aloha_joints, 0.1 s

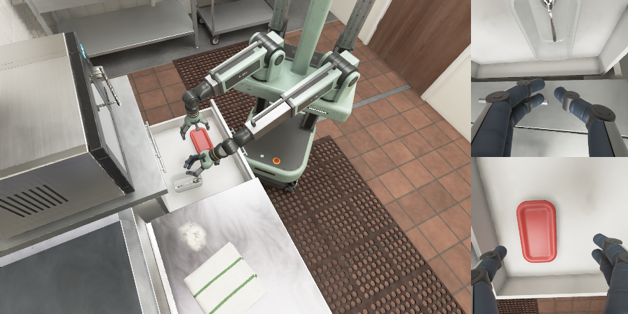R joints 33 79 10 0 -79 12, 402 -401 140, 0 0 -100, 71 -70 0, 119, tips 0 -69 145, 12 67 146, -12 68 146. L joints -36 75 181 37 -31 -137, 624 -332 163, 42 -67 -61, 85 52 0, 13, tips 0 15 145, 12 -14 147, -12 -15 147. Torso joints 410. Camera 1086 20 1239, -49 -14 -86, -35 94 5
[-0.620, 1.315, 0.181, 0.645, -0.533, -2.399, 0.10, 0.000, 0.015, 0.145, 0.012, -0.014, 0.147, -0.012, -0.015, 0.147, 0.578, 1.383, 0.010, -0.001, -1.383, 0.202, 0.94, 0.000, -0.069, 0.145, 0.012, 0.067, 0.146, -0.012, 0.068, 0.146, 0.410]

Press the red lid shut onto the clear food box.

[-0.593, 1.356, 0.156, 0.603, -0.557, -2.377, 0.32, 0.000, 0.033, 0.145, 0.012, -0.032, 0.147, -0.012, -0.032, 0.147, 0.527, 1.324, 0.009, -0.102, -1.351, 0.277, 0.87, 0.000, -0.062, 0.146, 0.012, 0.062, 0.147, -0.012, 0.063, 0.147, 0.410]
